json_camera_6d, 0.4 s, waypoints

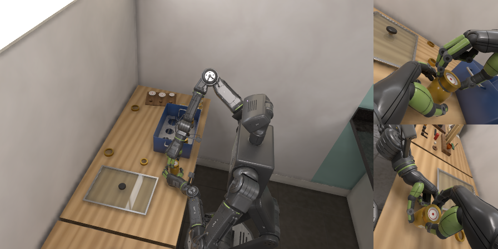R -67 215 1590, -8 73 68, -53 55 -65, 40, tips 16 19 124, 22 74 125, 7 73 125, -10 43 56, -22 42 51. L -74 255 1623, -3 -43 90, 100 6 6, 65, tips 15 -7 124, 24 -86 125, 6 -86 125, -10 -40 66, -22 -39 59. Base. Camera 1348, 9 -73 -68
{"right": {"position": [-0.067, 0.215, 1.590], "rotation": [0.847, 0.408, -0.340, -0.526, 0.549, -0.650], "gripper": 0.040, "thumb": [0.016, 0.019, 0.124], "index": [0.022, 0.074, 0.125], "middle": [0.007, 0.073, 0.125], "ring": [-0.010, 0.043, 0.056], "little": [-0.022, 0.042, 0.051]}, "left": {"position": [-0.074, 0.255, 1.623], "rotation": [0.079, -0.901, -0.426, 0.996, 0.059, 0.060], "gripper": 0.065, "thumb": [0.015, -0.007, 0.124], "index": [0.024, -0.086, 0.125], "middle": [0.006, -0.086, 0.125], "ring": [-0.010, -0.040, 0.066], "little": [-0.022, -0.039, 0.059]}, "base": [0.000, 0.000, 0.000]}

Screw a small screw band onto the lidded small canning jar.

{"right": {"position": [-0.068, 0.215, 1.590], "rotation": [0.923, 0.315, -0.223, -0.377, 0.610, -0.697], "gripper": 0.024, "thumb": [0.016, 0.050, 0.115], "index": [0.021, 0.058, 0.122], "middle": [0.006, 0.060, 0.121], "ring": [-0.011, 0.043, 0.055], "little": [-0.021, 0.041, 0.052]}, "left": {"position": [-0.074, 0.255, 1.624], "rotation": [0.079, -0.901, -0.426, 0.996, 0.059, 0.060], "gripper": 0.065, "thumb": [0.015, -0.007, 0.124], "index": [0.024, -0.087, 0.125], "middle": [0.006, -0.087, 0.125], "ring": [-0.010, -0.040, 0.066], "little": [-0.022, -0.039, 0.059]}, "base": [0.000, 0.000, 0.000]}
